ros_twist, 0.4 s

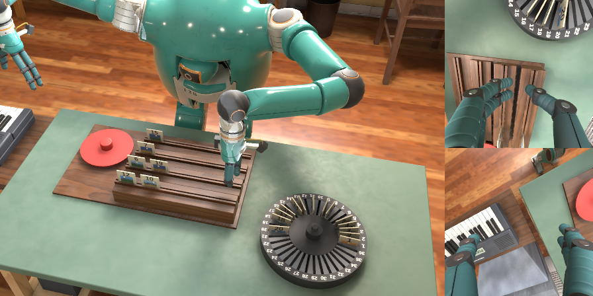R 272 -522 192, 0 0 -100, 48 88 0, 126, tips 0 -75 146, 12 74 147, -12 74 147. L 519 132 124, -2 0 -100, 100 -3 -2, 19, tips 0 19 146, 12 -18 146, -12 -17 146. Base. Camera 1322 217 1039, -70 -9 -71, -14 99 0

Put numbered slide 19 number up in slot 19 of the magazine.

right_twist: {linear: {x: 0.000, y: 0.000, z: 0.000}, angular: {x: 0.00, y: 0.00, z: 0.00}}
right_gripper: {position: 0.126}
right_thumb: {thumb_x: 0.000, thumb_y: 0.000, thumb_z: 0.000}
right_index: {index_x: 0.000, index_y: 0.000, index_z: 0.000}
right_middle: {middle_x: 0.000, middle_y: 0.000, middle_z: 0.000}
left_twist: {linear: {x: -0.077, y: -0.282, z: 0.002}, angular: {x: 0.00, y: -0.03, z: -0.08}}
left_gripper: {position: 0.019}
left_thumb: {thumb_x: 0.000, thumb_y: 0.000, thumb_z: 0.000}
left_index: {index_x: 0.000, index_y: 0.000, index_z: 0.000}
left_middle: {middle_x: 0.000, middle_y: 0.000, middle_z: 0.000}
cmd_vel: {linear: {x: 0.000, y: 0.000}, angular: {z: 0.000}}
